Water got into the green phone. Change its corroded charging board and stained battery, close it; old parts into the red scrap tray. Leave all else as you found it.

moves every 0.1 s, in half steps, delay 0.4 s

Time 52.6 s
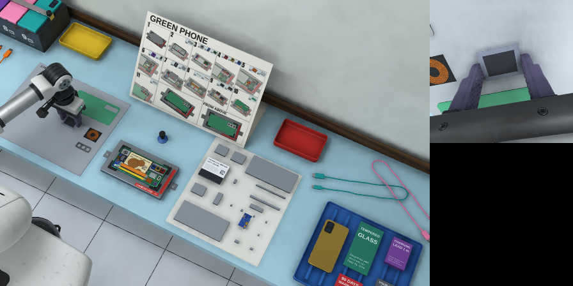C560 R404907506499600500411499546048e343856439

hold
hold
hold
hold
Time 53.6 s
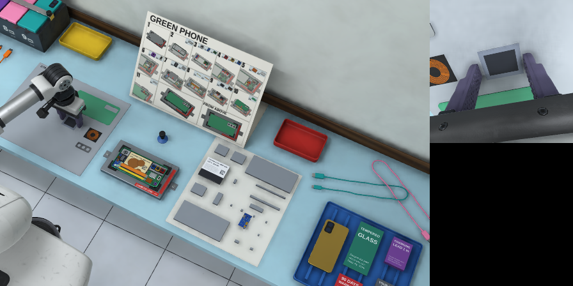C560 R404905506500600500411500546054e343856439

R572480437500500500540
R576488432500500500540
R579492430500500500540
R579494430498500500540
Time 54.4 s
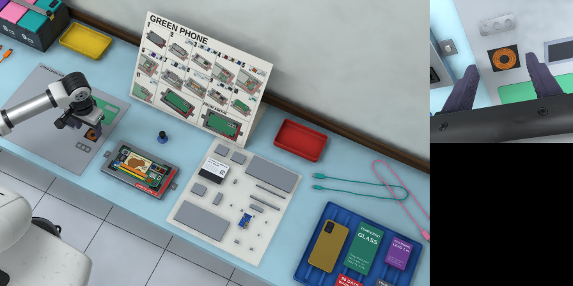C560 R425896487500600501411499546074e348849443

R574504434
R569506439
R553508453
R535510469
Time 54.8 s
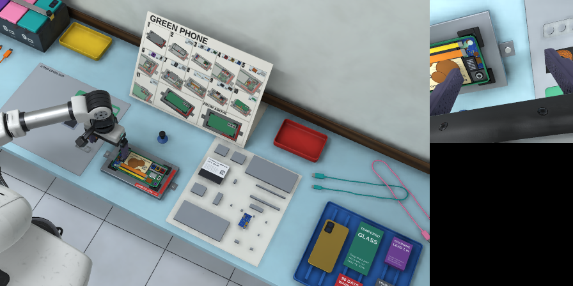C560 R442896472500600500411499546104e356846449

R516508484
R507506495
hold
R500502500
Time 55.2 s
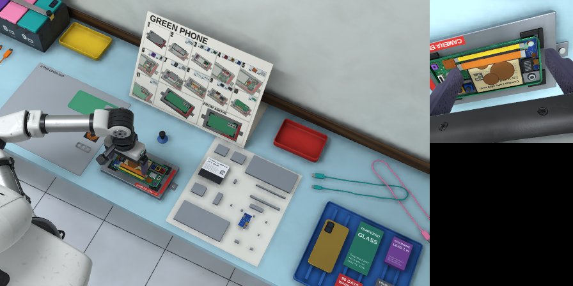C560 R456897460499600501412499547104e365845454

hold
hold
R498508500
R496518499
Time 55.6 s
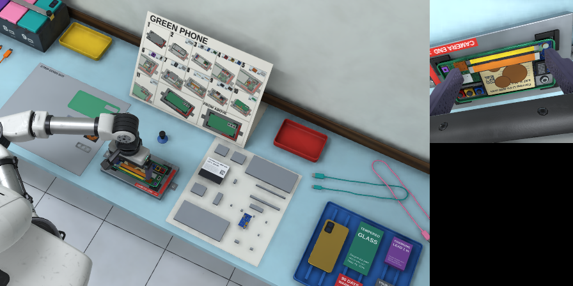C560 R456898459500600500412499547104e366845455

R498518500
R500514502
R500510500
R500508500
hold
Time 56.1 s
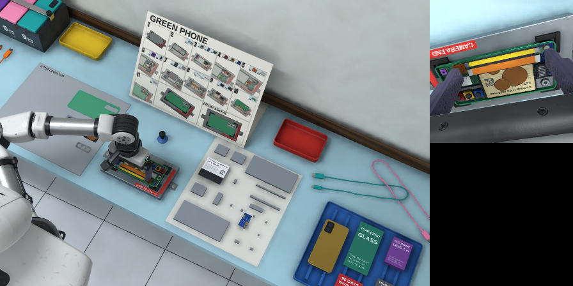C560 R456901459500600500412500547104e365847455

hold
R500504500500500502494
hold
hold
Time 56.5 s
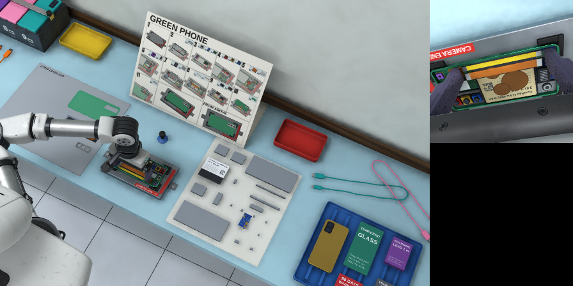C560 R456902459500600500412500547104e365848455

hold
R498504500500500502494
R498504502500500502494
hold
R498502502502500502494
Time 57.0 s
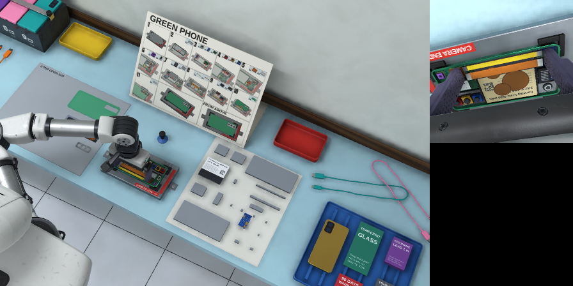C560 R456902459500600500412500547098e365848455

R496502501
R492502503
R489502505
R491504505
hold
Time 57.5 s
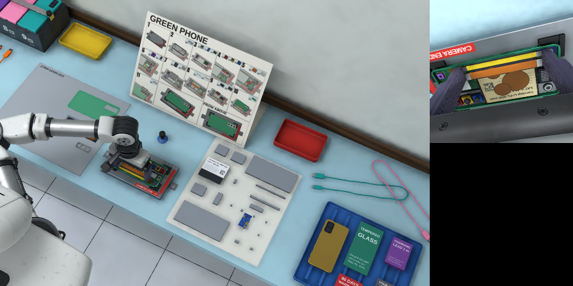C560 R456902459500600500412500547098e365848455

R500502500
R502500500
R502498500
R502496500
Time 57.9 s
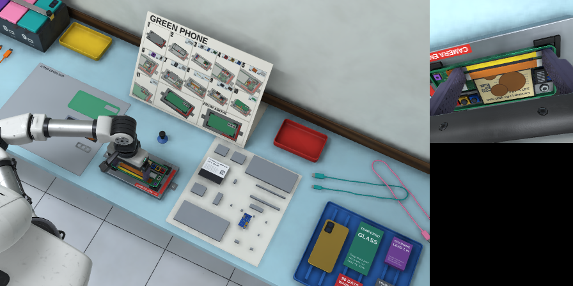C560 R455902460500600500412500547098e364848454

R502494498
R502494498
R502498498
hold
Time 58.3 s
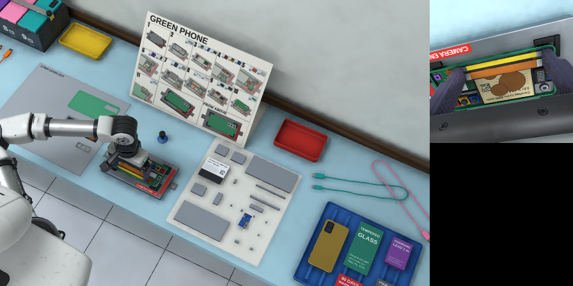C560 R455902460499600500412499547098e365847455

hold
hold
R500490500
R498480502
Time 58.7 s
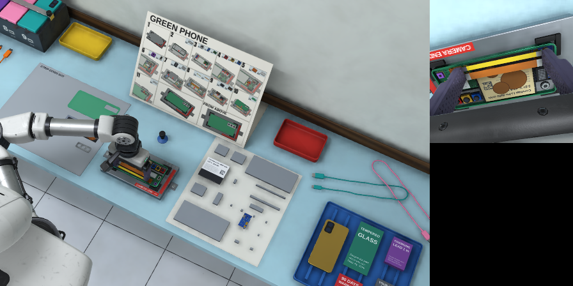C560 R456901459499600500412499547098e365847455

R485476504
R469480508
R445486516
R424492524
R410496526
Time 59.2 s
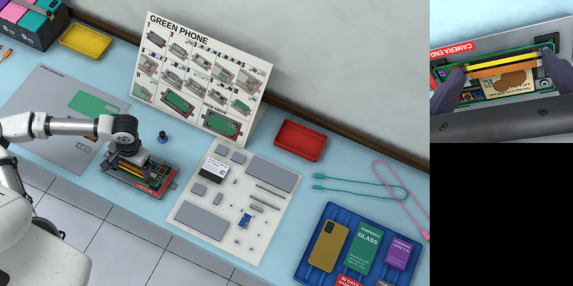C560 R455899460499600500412499547098e364845454

R403498527
R401500528500500500500
R401502530
R403508529
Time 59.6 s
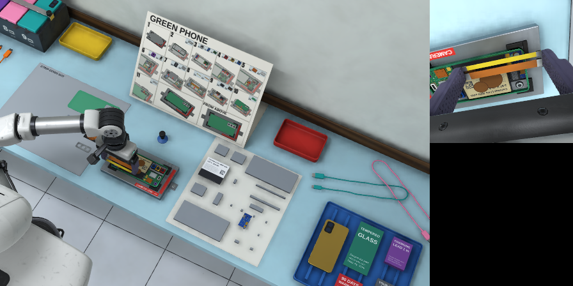C560 R442896463500600500412500547098e351847446

R405512527
R413524526
R426534522500500500500
R454538514
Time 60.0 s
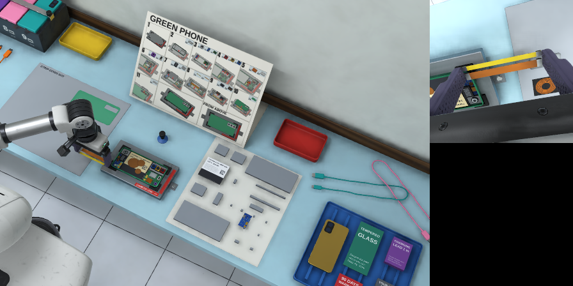C560 R419896470500600500412500547098e337851432

R481536505
R496526501
R500516500
hold
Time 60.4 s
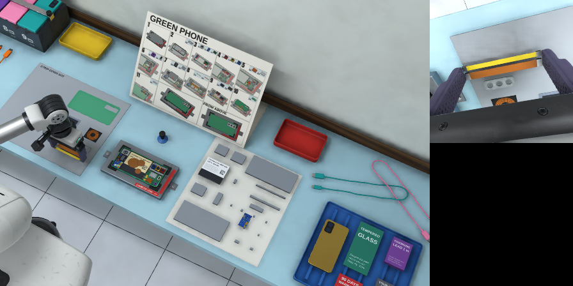C560 R403903475500600500412500547098e330857423

R500504500500500500514
R500502500500500500506
hold
hold
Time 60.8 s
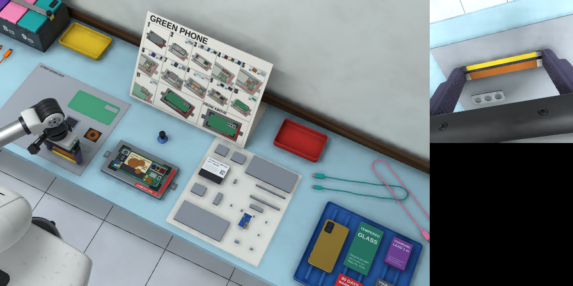C560 R403907475500600500412500547098e329859422

hold
hold
R500488500
R500476500500498500500
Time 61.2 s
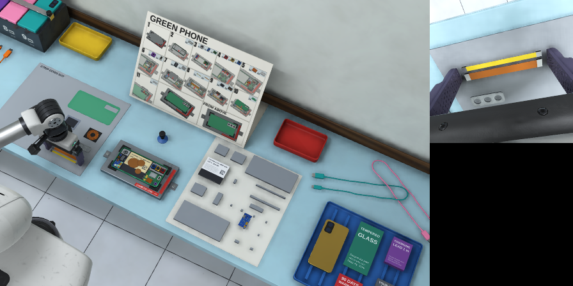C560 R403907475500600500412500547104e329859422

R504468499500492500500
R510466499500480500500
R529468498500458500500
R549472497500440500460
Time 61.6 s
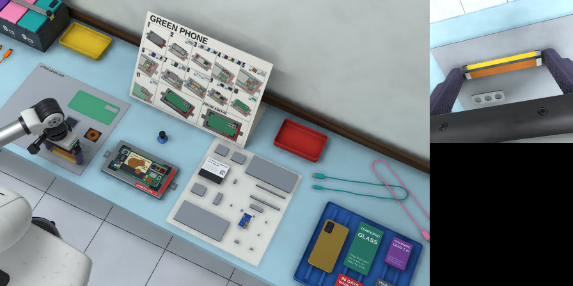C560 R403904475500600500411500546104e329857422

R568480493500432500460
R580486493500428500460
R586494492498428500500
R586498492498430500460
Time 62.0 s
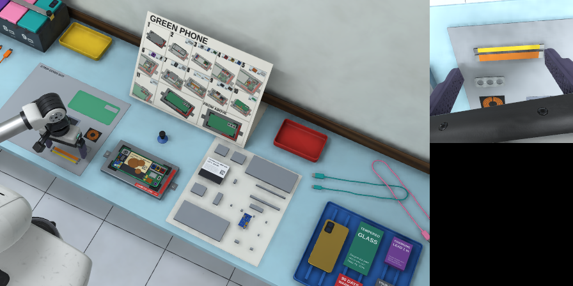C560 R410897474500600500401500514104e332852426

R586498492500430500460
R584500492500428500460
R578504493500428498464
R567506495500430498500
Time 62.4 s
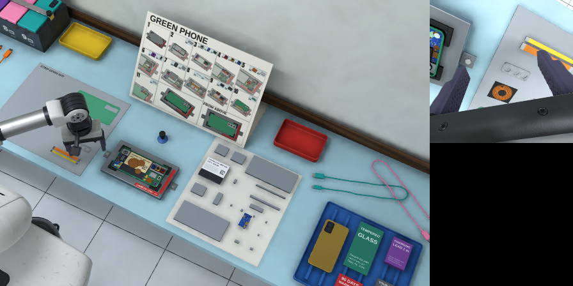C560 R429896473500600500407500462065e343844437

R551508495500438500500
R535510497500452500500
R516508498500472500500
R504506501
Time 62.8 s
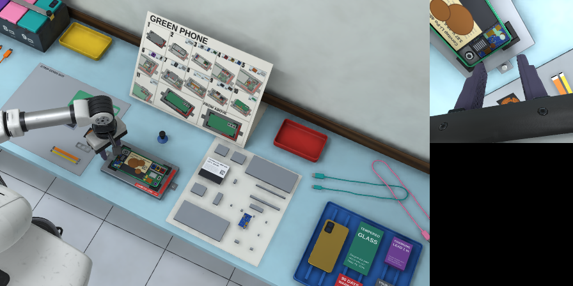C560 R444897471500600500438500421028e355838446

hold
hold
hold
R500510500
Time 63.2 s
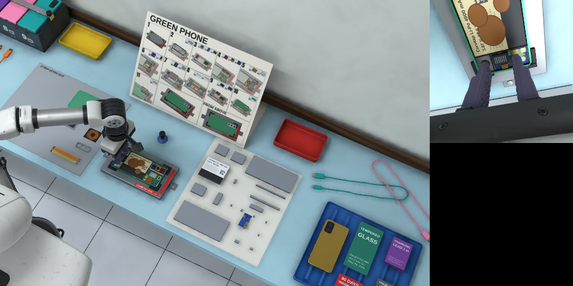C560 R447898471500600500453500412028e359836449

R500518500500500498500
R500518500
R500512500
R500508500
R500506500
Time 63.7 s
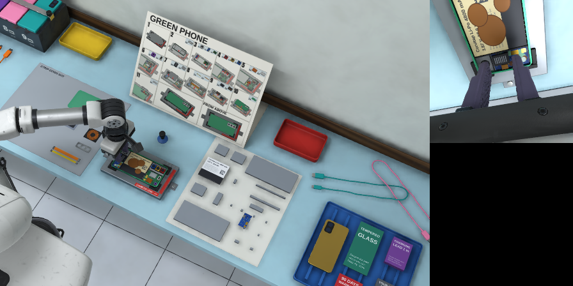C560 R447900471501600500453500412028e359838449

R500504500
hold
R500502500500498500495
hold
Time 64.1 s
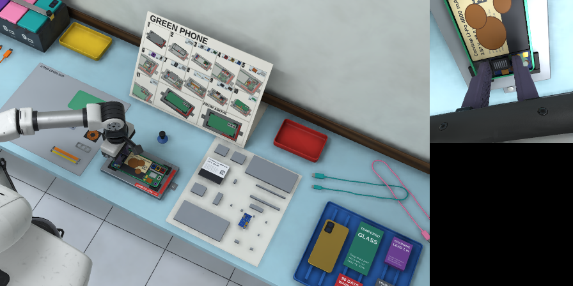C560 R447902471501600500453501412028e358839449

R500502500500500500495
hold
R500502500500500502495
R500502500500500502495
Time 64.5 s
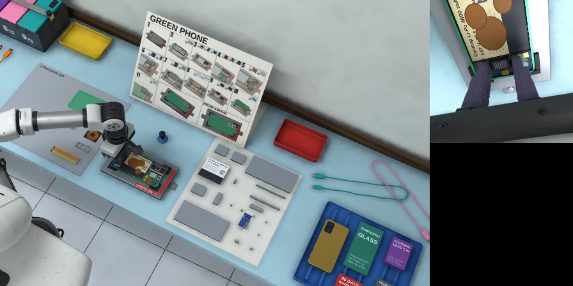C560 R447902471501600501454501411028e358839449

R500502500500500500500
R500502500500500500495
R498502500500500500495
R498502498500500500504
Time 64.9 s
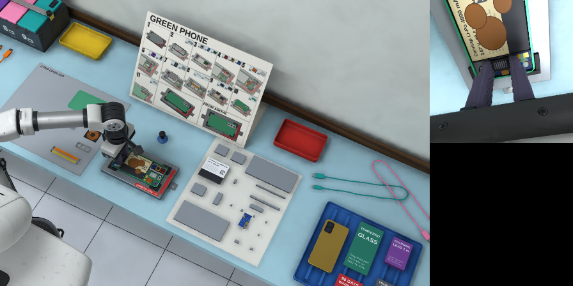C560 R447902471501600501453501412021e359838449

R497502495
R497502493
hold
R497500493
hold
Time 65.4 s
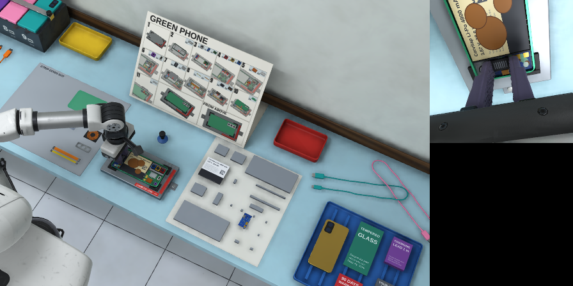C560 R447902471501600502453502412021e358838449

R498496498
R500494500
R500494500
hold
hold
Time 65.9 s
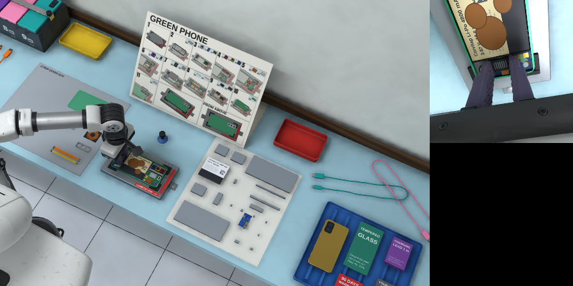C560 R447902471501600502453502412021e358838448

R500490500
R498480502
R483476508
R464480515
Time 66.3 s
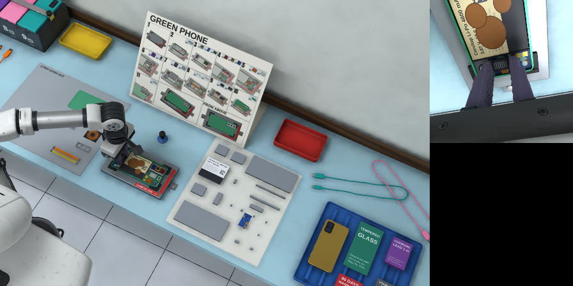C560 R447901471501600501453501412021e358838449

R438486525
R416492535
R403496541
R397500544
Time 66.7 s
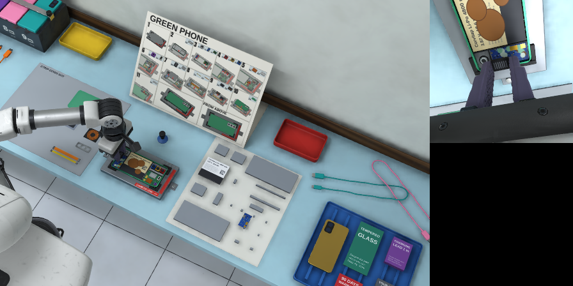C560 R443897472501600501453501412021e356837446

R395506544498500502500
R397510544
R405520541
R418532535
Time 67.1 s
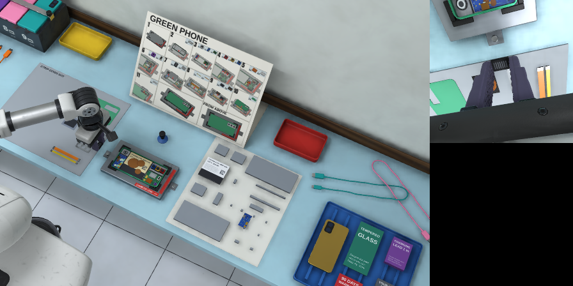C560 R424896481501600501453501412021e344839436

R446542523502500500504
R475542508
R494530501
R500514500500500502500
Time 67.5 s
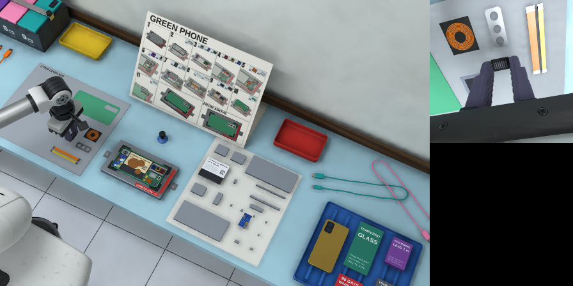C560 R402901490500600500453500412021e336844429

R502506500
R502504500500500500514
R500504500500500498506
R500502500500500500495
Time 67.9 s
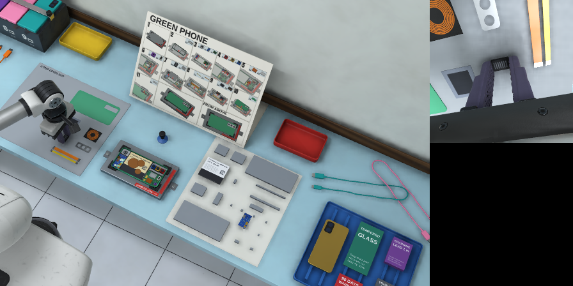C560 R400906491500600500453500412021e334847428

hold
hold
hold
R500502500500500500497
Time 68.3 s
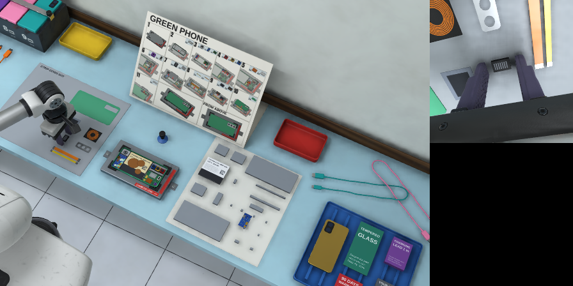C560 R400907491500600500453500412027e334847428

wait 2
R500488500500500500507
R502476500
R507464497
R517460492500500500488
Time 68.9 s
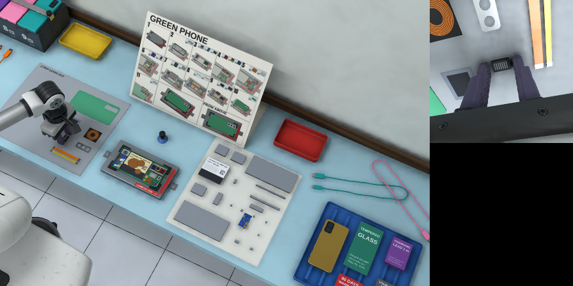C560 R400907491500600500453500412027e334847428

R545464480
R573472470
R590482462
R597490457
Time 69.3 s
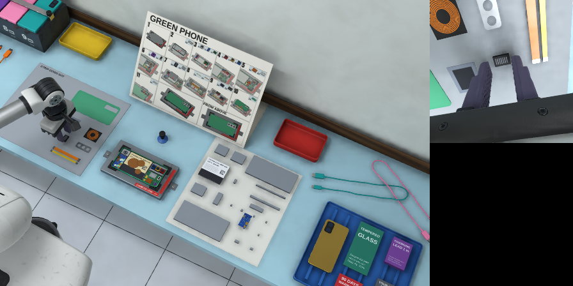C560 R403899489500600500453500412027e335844428

R599496456
R599500458
R597502459
R588504462
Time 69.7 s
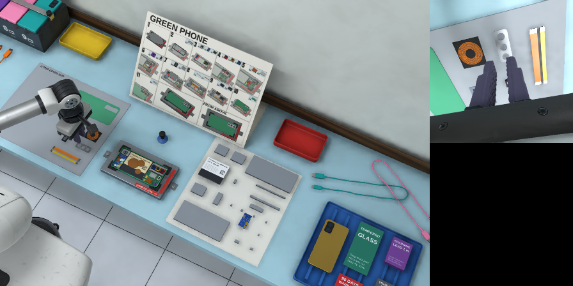C560 R420896482500600501453500412015e342839435

R569508471
R545512480
R523512491
R508508497
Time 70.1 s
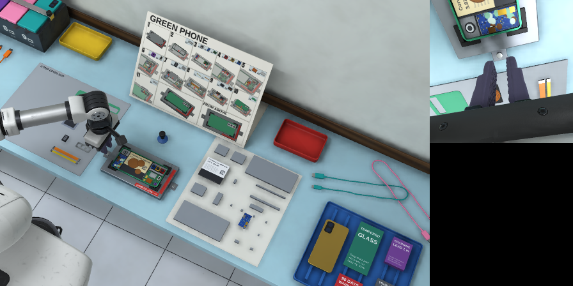C560 R440896473500600501453500412015e354836445

hold
hold
hold
R498508500
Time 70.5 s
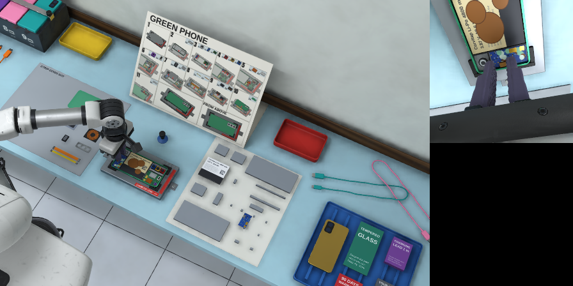C560 R447898471500600500453500412015e358837448

R498516498500500498500
R500518498
R500514500
R500510500
R500506500
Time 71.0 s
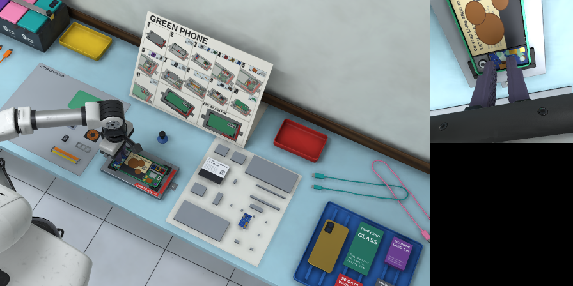C560 R446901470501600501453501412015e358838448

hold
R500502500500500500494
hold
hold
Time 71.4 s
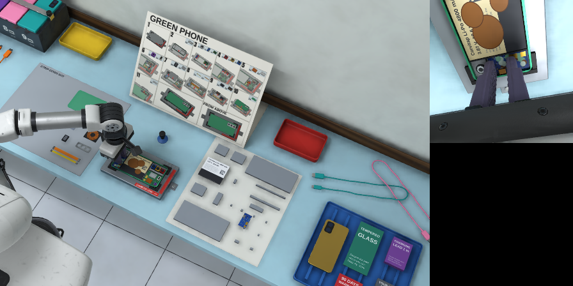C560 R446902470501600501453501412015e358839448

R500502500500500500504
R500502500500500500497
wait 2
R500500500500500500504
hold
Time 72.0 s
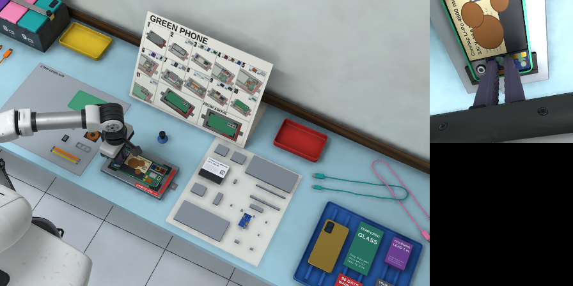C560 R446903470501600501453501412009e357839448

hold
R500500500498500500504
R498500498
R497500495
R497500493
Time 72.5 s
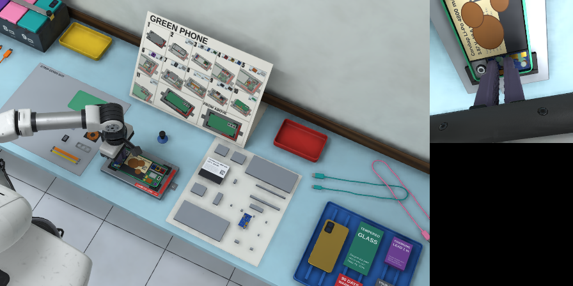C560 R446903470501600501453501412008e357839448

R499498496
R499498496500500502500
R499496496
R500494498
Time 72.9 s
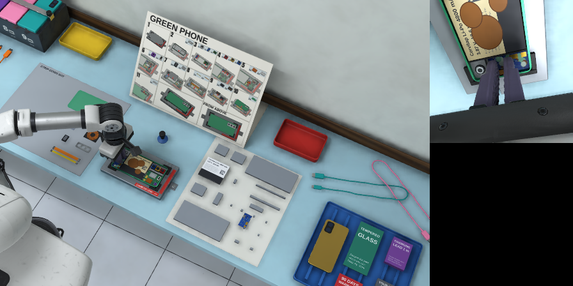C560 R446903470501600501453501412008e357839448

R500494500
R500494500
hold
hold
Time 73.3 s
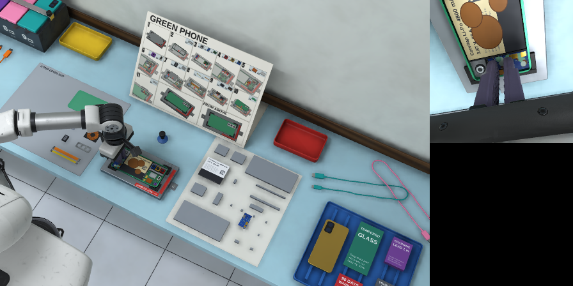C560 R446902470501600501453501412008e357838448

hold
R500490500
R500478500
R500464500
R500458500
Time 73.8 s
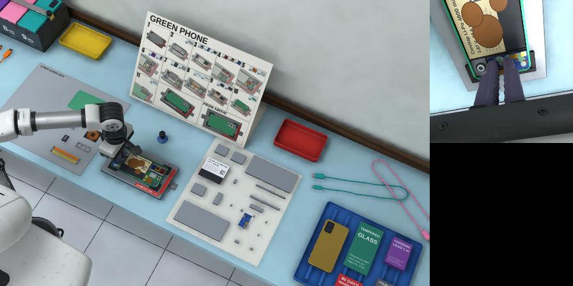C560 R446901470501600501453501412008e358838448

R500470500498500502500
hold
hold
hold
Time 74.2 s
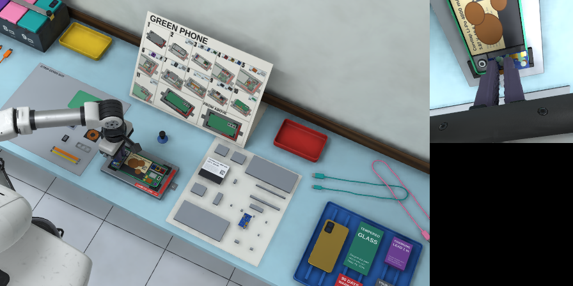C560 R446896470501600501453501412008e358835447

hold
B500497500
B501492500
B503485500
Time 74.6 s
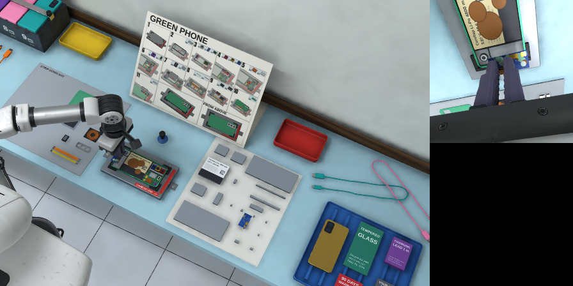C560 R446893470500600500453500412008e358834447

B505480499
B506475499
B507470499
B507466499
B508463499
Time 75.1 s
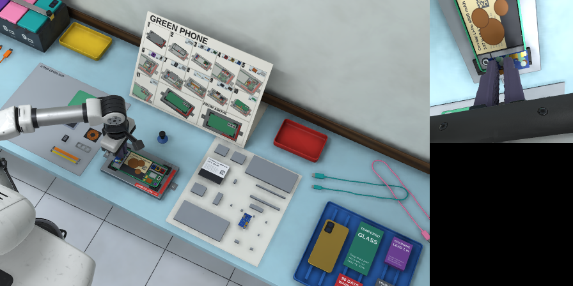C560 R451893469500600500453500412008e364834446

B509460499
B509458499
B509458499
B509458499
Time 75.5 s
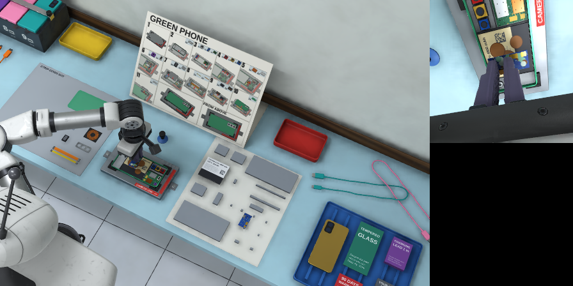C560 R466893465500600500453500412008e378834442

B509458499
B509459499
B508462499
B508466499
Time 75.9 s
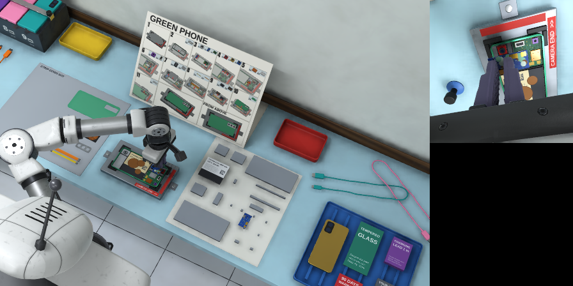C560 R484893460500600500453500412008e396834437

B507469499
B506473500
B504478500
B503484500
